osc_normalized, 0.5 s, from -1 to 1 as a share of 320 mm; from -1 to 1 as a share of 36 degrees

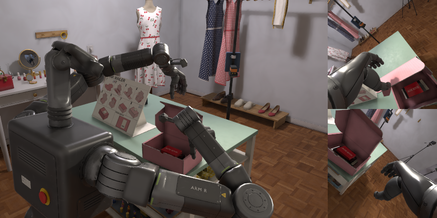R 441 -215 991, 17 2 -99, 98 12 17, 64, tips 15 7 124, 22 86 125, 4 86 125, -13 86 122, -28 89 109. L 631 18 1109, -2 0 -100, -100 1 2, 62, tips 15 -8 124, 21 -86 126, 4 -86 125, -13 -86 122, -27 -88 110. Base. Camera -345 -671 1516, 73 57 -37, 62 -79 0

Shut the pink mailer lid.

[0.000, 0.000, 0.000, 0.000, 0.000, 0.000, -0.33, 0.000, 0.000, 0.000, 0.000, 0.000, 0.000, 0.000, 0.000, 0.000, 0.000, 0.000, 0.000, 0.000, 0.000, 0.000, 0.031, -0.024, -0.090, -0.008, 0.196, -0.003, -0.31, 0.000, 0.000, 0.000, 0.000, 0.000, 0.000, 0.000, 0.000, 0.000, 0.000, 0.000, 0.000, 0.000, 0.000, 0.000, 0.000, 0.000, 0.000]
